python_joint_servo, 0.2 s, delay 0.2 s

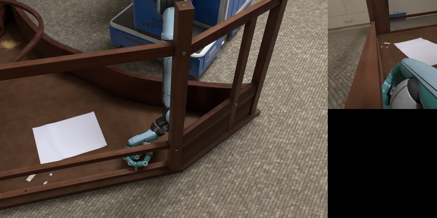R joints -35 110 16 27 84 -44 20, 970 313 50, 60 26 -76, 39 -92 0, 0, tips 19 46 126, 23 60 128, 8 52 81, -12 49 72, -25 48 65. Camera 1666 824 1287, -60 -34 -72, -51 86 2
arm.servo_j([-0.605, 1.921, 0.282, 0.466, 1.470, -0.773, 0.357])
arm.gripper.move(0.000)
arm.move_thumb(0.019, 0.046, 0.126)
arm.move_index(0.023, 0.060, 0.128)
arm.move_middle(0.008, 0.052, 0.081)
arm.move_ring(-0.012, 0.049, 0.072)
arm.move_little(-0.025, 0.048, 0.065)

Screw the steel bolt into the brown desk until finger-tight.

arm.servo_j([-0.556, 1.837, 0.418, 0.462, 1.178, -0.686, 0.464])
arm.gripper.move(0.002)
arm.move_thumb(0.021, 0.040, 0.128)
arm.move_index(0.022, 0.071, 0.130)
arm.move_middle(0.008, 0.051, 0.087)
arm.move_ring(-0.012, 0.048, 0.077)
arm.move_little(-0.025, 0.048, 0.067)
